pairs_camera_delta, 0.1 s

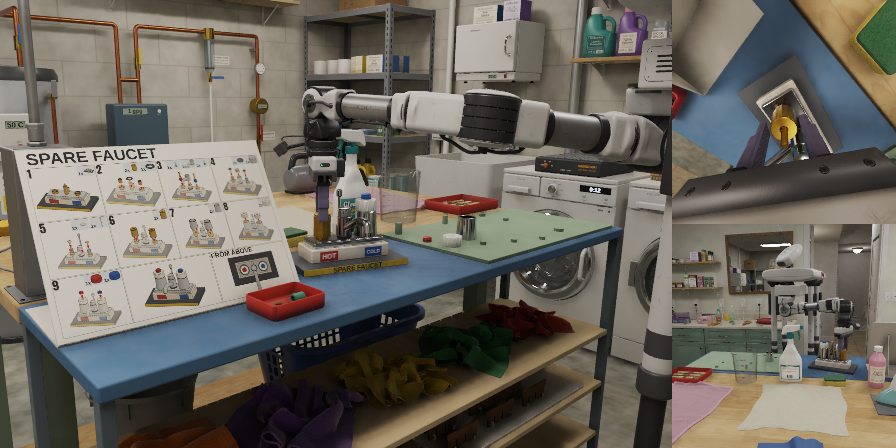R -29 -22 1231, -1 98 21, -12 -21 97, 43. Base. Camera 1208, 1 -98 -21

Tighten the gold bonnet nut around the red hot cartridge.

position x=+0 y=+1 z=+0 rotation rx=+0.2 ry=-27.5 rz=-5.8 | base forward=+0 left=+0 turn_left=+0.0
